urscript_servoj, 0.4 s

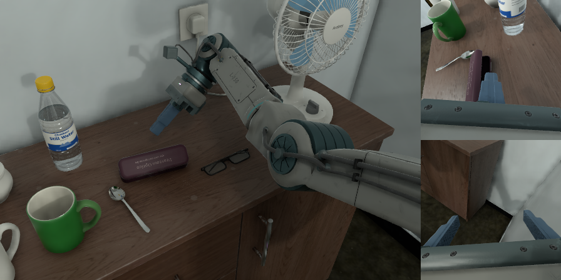R joints 37 13 72 67 -86 96, 743 -192 100, 32 80 -50, 93 -19 30, 110. L joints 54 38 31 -28 -102 -104, 532 797 81, -56 53 -64, 81 49 -31, 0. Torso joints 707. Camera -75 548 592, 75 16 -64, 22 -98 1
servoj([0.6535, 0.2248, 1.2623, 1.1656, -1.4924, 1.6686]) # right
rq_move(0) # right
servoj([0.9344, 0.6582, 0.5439, -0.4934, -1.7822, -1.8183]) # left
rq_move(255) # left
set_torso([0.707])

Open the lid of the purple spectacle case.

servoj([0.6543, 0.2240, 1.2611, 1.1650, -1.4926, 1.6679]) # right
servoj([0.9299, 0.6536, 0.5178, -0.4875, -1.7679, -1.7912]) # left
